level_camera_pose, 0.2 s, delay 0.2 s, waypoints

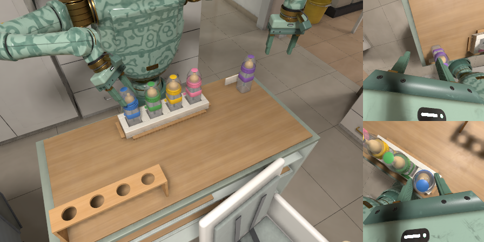R -180 562 593, 47 87 -15, -31 0 -95, 54. L 344 500 764, 0 100 -2, -100 0 1, 66. Base. Camera 725, 0 76 65, 100 0 0
R455641398547587485469500405054 L586625441500600498400500501066 B500500500

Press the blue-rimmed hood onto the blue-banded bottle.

R457642398537592488469500405047 L586625441499600499400499501066 B501501500
